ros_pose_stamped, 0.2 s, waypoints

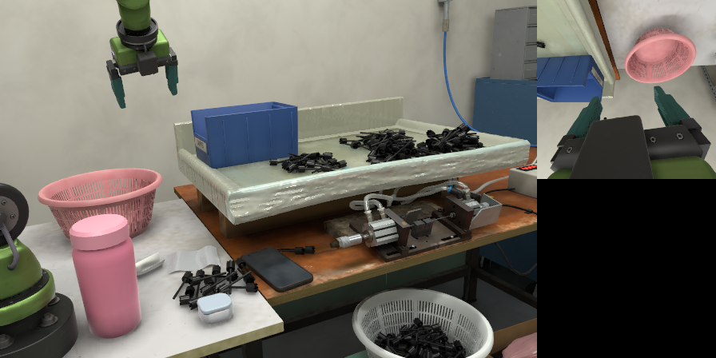R 367 -15 333, 48 35 -81, -73 67 -15, 94. Camera -384 -579 403, 89 37 -28, 37 -93 -6
pose: {position: {x: 0.3675, y: -0.0152, z: 0.3330}, orientation: {x: -0.403, y: 0.861, z: 0.058, w: 0.306}}
gripper: {position: 0.0940}

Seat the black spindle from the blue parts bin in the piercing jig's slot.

idle: true
